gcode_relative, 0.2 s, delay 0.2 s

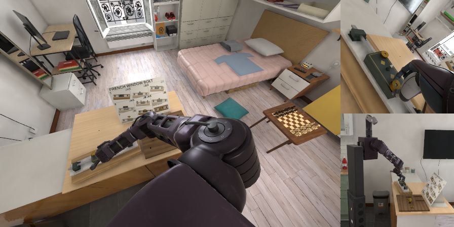R 515 43 109, 0 1 -100, 100 -6 0, 10, tips 4 24 103, 15 54 105, 5 38 52, -9 36 47, -18 35 43. Base. Head -48 55. Camera 101 -54 809, 38 -43 -82, -74 -67 0

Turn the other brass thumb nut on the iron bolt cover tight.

G91 G1 X0.0 Y0.0 Z0.0 A0.0 B0.0 C0.0 S27.7
M100 (thumb) 6.0 -8.0 0.9
M100 (index) -2.2 9.7 0.1
M100 (middle) 0.0 0.2 4.4
M100 (ring) 0.2 -1.2 3.4
M100 (little) -0.3 -1.0 1.9
